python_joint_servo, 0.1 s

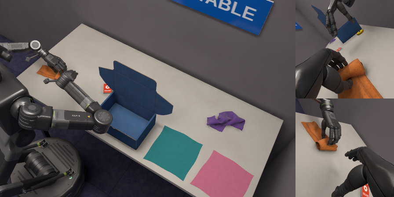R joints 68 38 -78 134 41 -68 48, 355 -4 923, 9 10 -99, 67 73 14, 96, tips 15 -12 123, 21 106 124, 4 107 125, -13 107 122, -28 104 102. L joints 26 60 -41 104 120 -49 -74, 391 177 837, 9 -44 -89, -17 88 -45, 41, tips 15 -19 124, 21 -75 125, 4 -75 125, -13 -76 122, -28 -78 109. Torso joints 284. Base. Camera -155 -1068 2297, 45 39 -81, 69 -72 4
right.servo_j([1.183, 0.667, -1.362, 2.338, 0.714, -1.194, 0.839])
right.gripper.move(0.096)
right.move_thumb(0.015, -0.012, 0.123)
right.move_index(0.021, 0.106, 0.124)
right.move_middle(0.004, 0.107, 0.125)
right.move_ring(-0.013, 0.107, 0.122)
right.move_little(-0.028, 0.104, 0.102)
left.servo_j([0.461, 1.047, -0.723, 1.811, 2.094, -0.856, -1.298])
left.gripper.move(0.041)
left.move_thumb(0.015, -0.019, 0.124)
left.move_index(0.021, -0.075, 0.125)
left.move_middle(0.004, -0.075, 0.125)
left.move_ring(-0.013, -0.076, 0.122)
left.move_little(-0.028, -0.078, 0.109)
torso.move(0.284)
base.move(0.000, 0.000, 0.000)

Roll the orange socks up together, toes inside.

left.servo_j([0.487, 1.073, -0.743, 1.837, 2.045, -0.850, -1.235])
left.gripper.move(0.050)
left.move_thumb(0.015, -0.014, 0.124)
left.move_index(0.021, -0.078, 0.125)
left.move_middle(0.004, -0.079, 0.125)
left.move_ring(-0.013, -0.079, 0.122)
left.move_little(-0.028, -0.081, 0.109)
